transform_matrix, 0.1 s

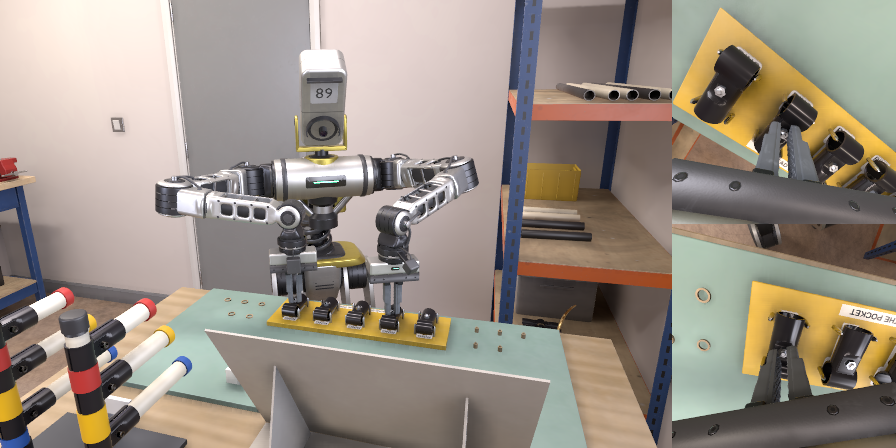R 393 -130 67, 0 0 -100, 6 100 0, 9. L 505 82 67, 1 0 -100, -6 -100 0, 10. Base. Camera 1484 -220 582, -94 17 -29, 18 98 -2
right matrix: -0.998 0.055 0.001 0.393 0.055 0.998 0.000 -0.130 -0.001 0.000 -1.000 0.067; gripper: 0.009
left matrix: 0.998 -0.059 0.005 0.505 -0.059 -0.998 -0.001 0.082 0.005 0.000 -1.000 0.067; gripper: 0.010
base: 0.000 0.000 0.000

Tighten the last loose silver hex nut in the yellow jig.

right matrix: -0.909 0.418 0.001 0.392 0.418 0.909 0.000 -0.131 -0.001 0.001 -1.000 0.067; gripper: 0.000
left matrix: 0.907 -0.421 0.005 0.504 -0.421 -0.907 -0.002 0.081 0.005 0.000 -1.000 0.067; gripper: 0.000
